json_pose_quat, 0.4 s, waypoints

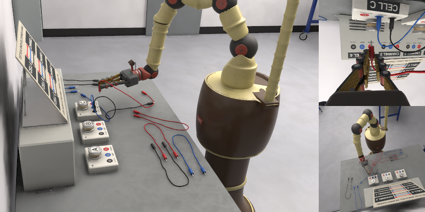R 647 -222 956, 96 26 -10, -27 96 -8, 12. Base. Camera 929 1383 1736, -30 -83 -48, -95 30 8
{"arm": {"position": [0.647, -0.222, 0.956], "rotation": [0.667, -0.127, 0.731, 0.060], "gripper": 0.012}, "base": [0.000, 0.000, 0.000]}

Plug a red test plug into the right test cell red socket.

{"arm": {"position": [0.680, -0.235, 0.909], "rotation": [0.674, -0.082, 0.730, 0.072], "gripper": 0.000}}
